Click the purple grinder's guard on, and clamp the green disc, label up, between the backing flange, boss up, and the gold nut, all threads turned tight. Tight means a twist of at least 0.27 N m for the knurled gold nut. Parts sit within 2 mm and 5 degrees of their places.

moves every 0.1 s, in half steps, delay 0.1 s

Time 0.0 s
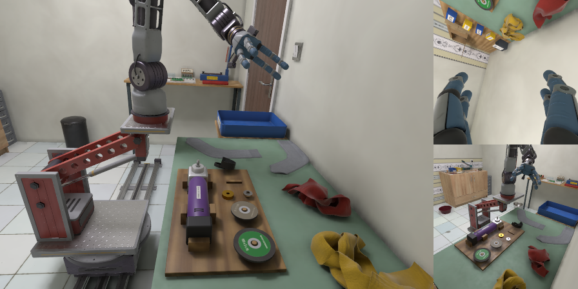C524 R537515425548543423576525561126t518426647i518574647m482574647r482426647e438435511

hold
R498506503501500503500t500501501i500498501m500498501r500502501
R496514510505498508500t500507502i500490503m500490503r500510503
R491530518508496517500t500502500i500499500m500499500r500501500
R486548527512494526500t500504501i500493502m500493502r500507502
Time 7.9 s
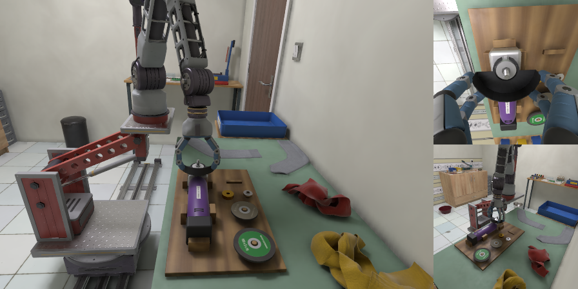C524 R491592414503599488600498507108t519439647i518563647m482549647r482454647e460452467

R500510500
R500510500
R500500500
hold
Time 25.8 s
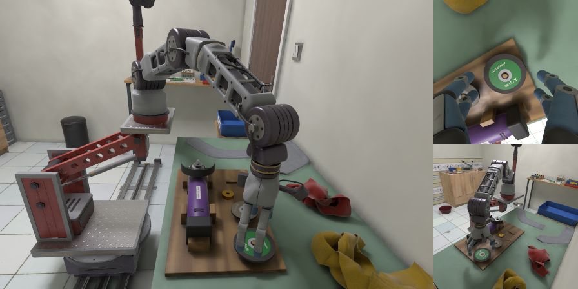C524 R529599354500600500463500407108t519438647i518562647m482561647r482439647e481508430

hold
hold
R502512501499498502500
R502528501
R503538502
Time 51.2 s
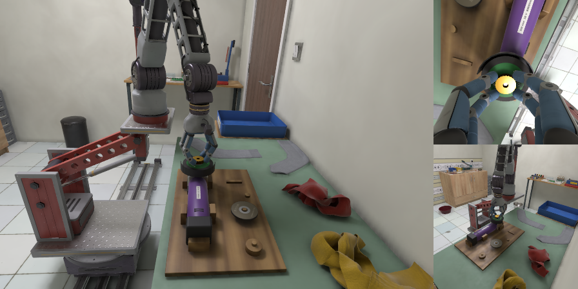C524 R491589419500600500419500441025t519479646i518520646m482520646r482480646e459451468

R500500500499382502500
R500500500499382502500m500501500
R500500500499382502500
R500500500499382502500
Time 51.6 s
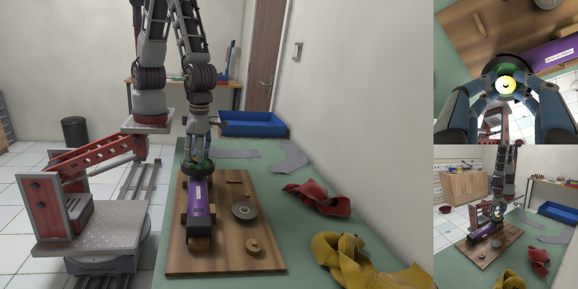C524 R491589419500600500495500400026t519479646i518521646m482521646r482480646e459451468

R500500500499380502500
R500500500499380502500
R500500500499382502500
R500500500499382502500
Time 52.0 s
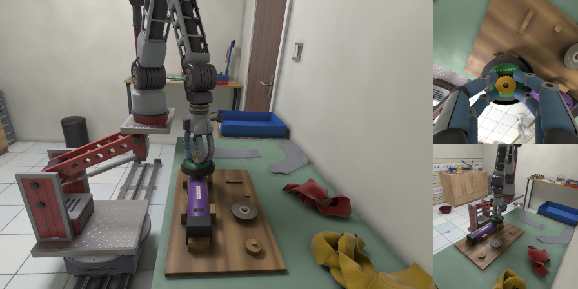C524 R491589419500600500575500434026t519479646i518521646m482521646r482480646e459451468

R500500500499382502500
R500500500499382502500
R500500500499382502500
R500500500499382502500
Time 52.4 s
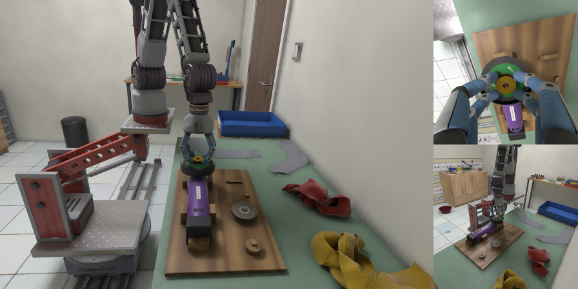C524 R491589419500600500599500517026t519479646i518521646m482521646r482480646e459451468

R500500500498382503500
R500500500498380503500
R500500500499380502500
R500500500499382502500
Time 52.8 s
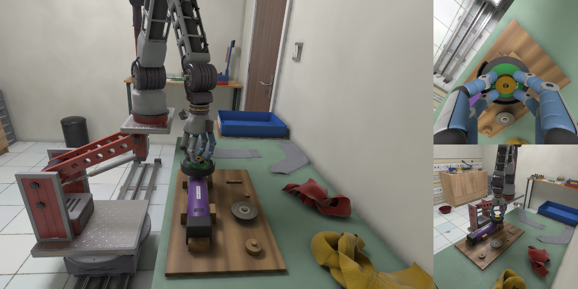C524 R491589419500600500548500587026t519479646i518521646m482521646r482480646e459451468

R500500500499382502500
R500500500499382502500
R500500500499406502500t500503500i500497500m500497500r500502500
R500500500499450502500t500505500i500495500m500496500r500504500
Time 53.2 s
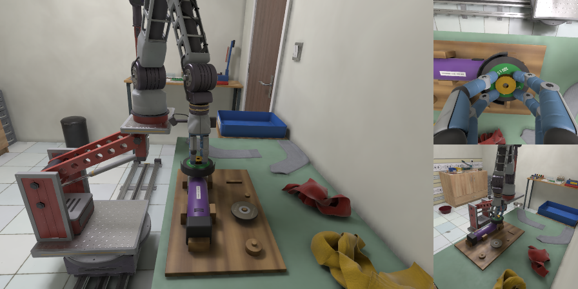C524 R491589419500600500469500595025t519480646i518520646m482521646r482480646e459451468

R500500500500482500500
Rt500504500i500496500m500496500r500504500
Rt500502499i500497499
Rt500505498i500492497m500492497r500508497
Rt500508497i500487495m500488495r500513495
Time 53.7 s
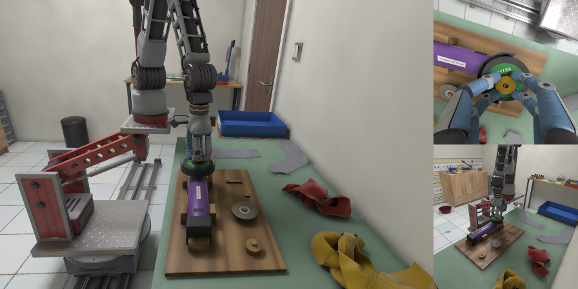C524 R491589419500600500462500592016t519485646i518516646m482517646r482483647e459451468

R500500500500528500500t500508496i500486494m500487494r500514494
R500500500500574500500t500507497i500487495m500489496
R500500500501606498500
R500498500501618498500
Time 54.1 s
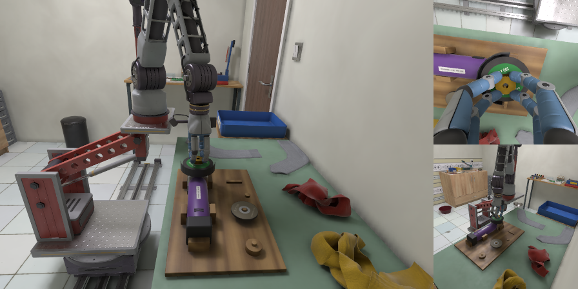C524 R491589419500600500497500600011t519487645i518514645m482514645r482485645e459451468

R500498500501620498500
R500498500501620498500m500490496
R500498500501620498500
R498498499501620498500
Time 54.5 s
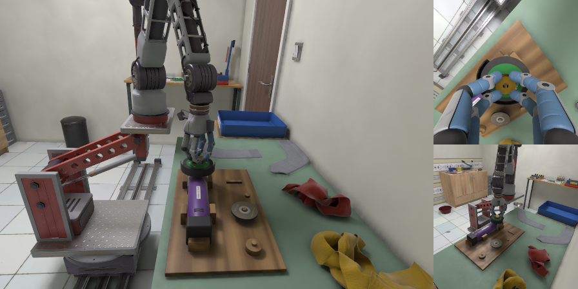C524 R491589419500600500576500565011t519487645i518514645m482514645r482485645e459451468

R498498499501618498500
R500498500501618498500
R500498500501620498500
R500498500501620498500
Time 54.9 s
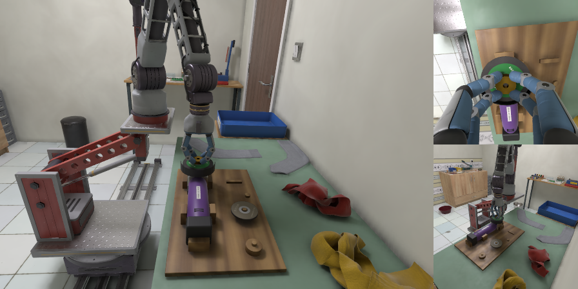C524 R491589419500600500598500481011t519487645i518514646m482514645r482486645e459451468

R498498499499620497500
R498498499499620497500
R500498500502620497500
R500498500502620497500
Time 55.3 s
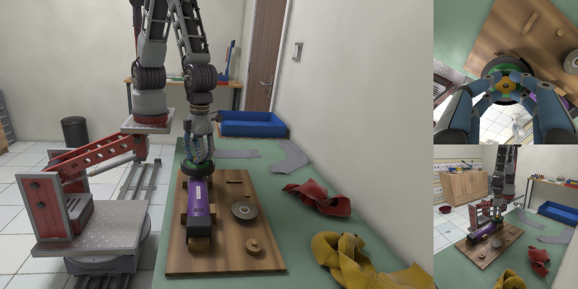C524 R491589419500600500546500411011t519487645i518514646m482514645r482486645e459451468

R500498500501618498500
R500498500501618498500
R500498500501620498500
R500498500501620498500
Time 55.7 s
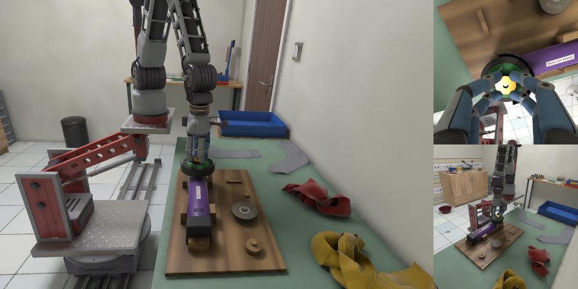C524 R491589419500600500459500409011t519487645i518514646m482514645r482486645e459451468

R500498500501620498500
R500498500501620498500
R500498500501620498500t500503499i500494498m500495498r500506498
R500498500499618497500t500499500i500499500m500499500r500501500
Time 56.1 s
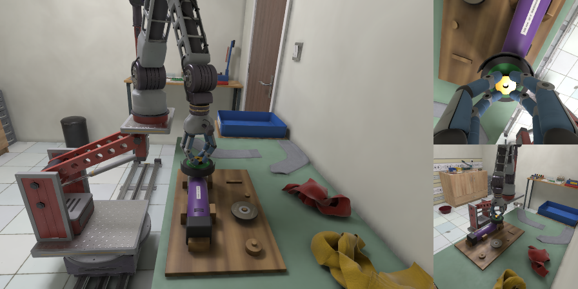C524 R491589419500600501403500475011t519487645i518514646m482514645r482486645e459451468

R500498500499618497500i500501500m500501500r500499500
R500500500501620498500t500499500
R500500500501594498500t500499500i500501500m500501500r500499500
R500500500500544500500i500501500r500499500
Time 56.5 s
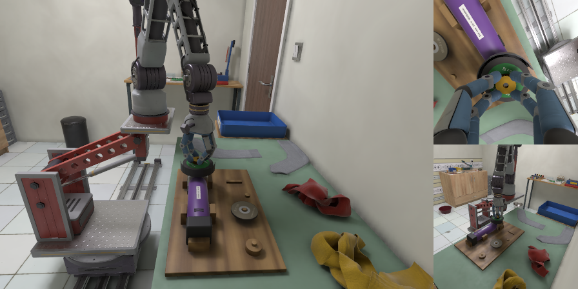C524 R491589419500600500419500558014t519485645i518515646m482516646r482484646e459451468

R500500500500512500500t500497500i500503500m500502500r500497500
Ri500504500r500496500
Rm500502499
R500500500500472500500i500501500m500500499r500499500
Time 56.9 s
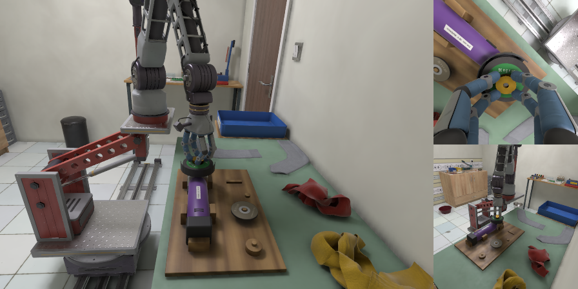C524 R491589419500600500426500567020t519482646i518518646m482518646r482481646e459451468

R500500500501426503500i500501500m500501500
R500500500501394503500t499498500i500501500m500501501r500500501
R500502500499382502500t499498501m500502502r500499501
R500500500499380502500i500501500
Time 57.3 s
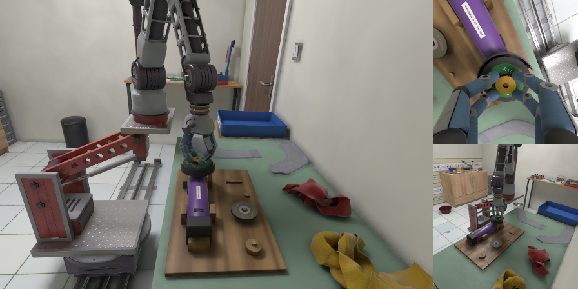C524 R491589419500600501401500515023t519481646i518520646m482519646r482481646e459451468

R500500500499382502500t500499501r500499500
R500500500499382502500t500499500i500501500m500501500
R500500500499382502500t500499500
R500500500499382502500
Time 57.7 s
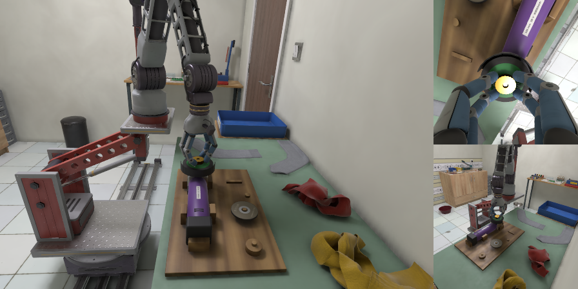C524 R491589419499600500426500432025t518480646i518520646m482521647r482480646e459451468

R500500500499382502500
R500500500499380502500
R500500500499380502500
R500500500499382502500
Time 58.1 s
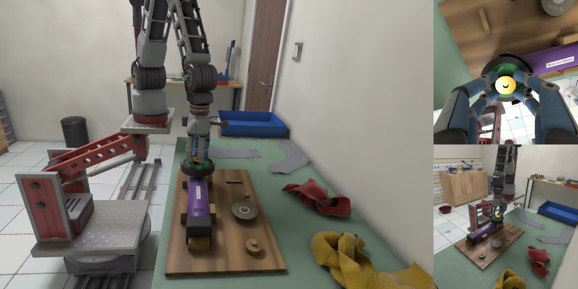C524 R491589419500600500507500400026t518479646i518521646m482521647r482479646e459451468

R500500500499382502500
R500500500501382503500
R500500500501382503500
R500500500499382502500
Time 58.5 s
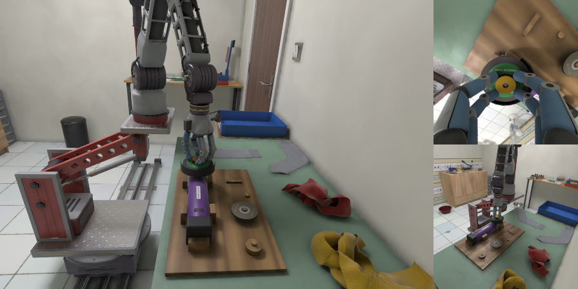C524 R491589419500600500582500443026t518479646i518521646m482521647r482479646e459451468

R500500500499382502500
R500500500499382502500
R500500500499382502500
R500500500499382502500
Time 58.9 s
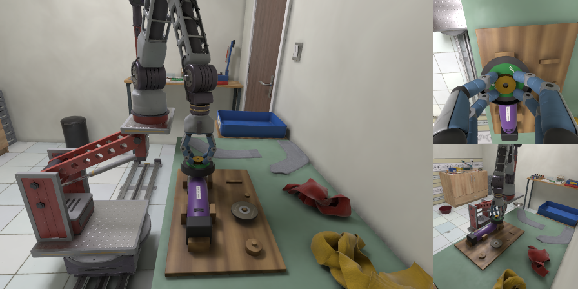C524 R491589419500600500596500527026t518479646i518521646m482521647r482479646e459451468

R500500500499380502500
R500500500499380502500
R500500500499382502500
R500500500499382502500
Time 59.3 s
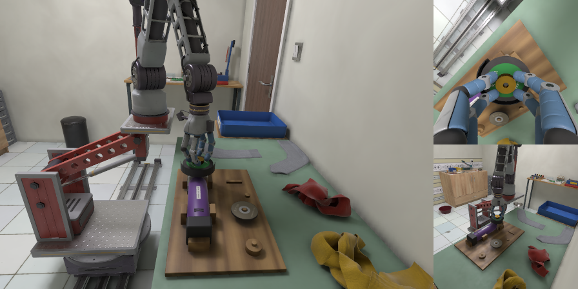C524 R491589419500600500538500592026t518479646i518521646m482521647r482479646e459451468

R500500500499382502500
R500500500499406502500t500503500i500497500m500496500r500503500
R500500500499450502500t500504500i500496500m500495500r500505500
R500500500500482500500t500505500m500495500
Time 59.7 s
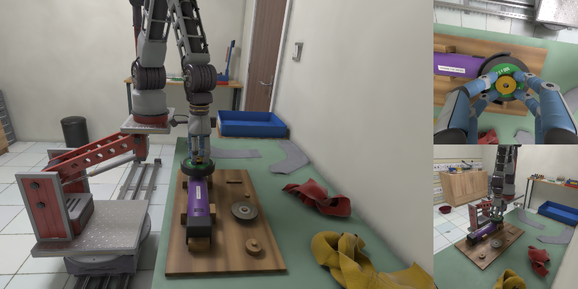C524 R491589419500600500465500594024t518480646i518520646m482520647r482480646e459451468

R500500500500496500500t500504500i500496500m500496500r500504500
Rt500502499i500497499m500496499r500503499
Rt500505498i500491497m500491497r500509497
Rt500507497i500488495m500488495r500512495
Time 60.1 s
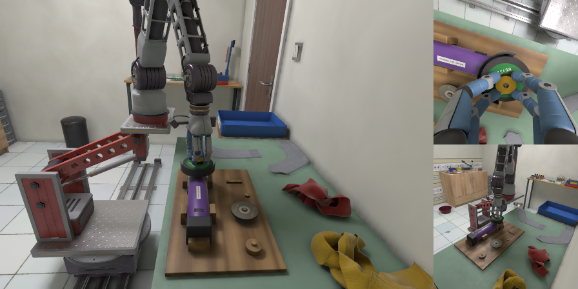C524 R491589419500600500462500592017t518484646i518517646m482516647r482483647e459451468

R500500500500526500500t500505498i500491497m500491496r500509496
R500500500501574498500
R500500500501608498500
R500498500501618498500m500494498
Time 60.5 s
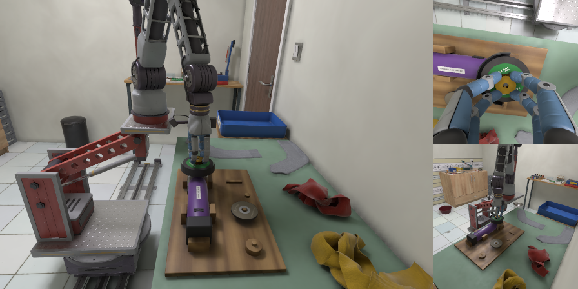C524 R491589419500600500497500600013t519486645i518515645m482514646r482485646e459451468

R500498500501620498500t500504498i500492497m500492497r500509497
R498500499501620498500t500506498i500491496m500490496r500511496
R500500500501618498500t500507497i500489495m500489495r500512495
R500498500501618498500i500489496
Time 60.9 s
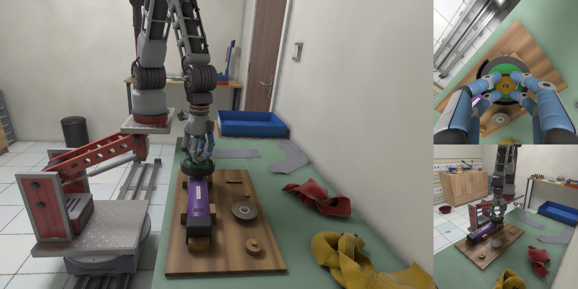C524 R491589419500600500576500565013t519486645i518515645m482514646r482486645e459451468

R500498500501620498500
R500498500501620498500t499505498m500489496
R500498500501620498500
R500498500501620498500
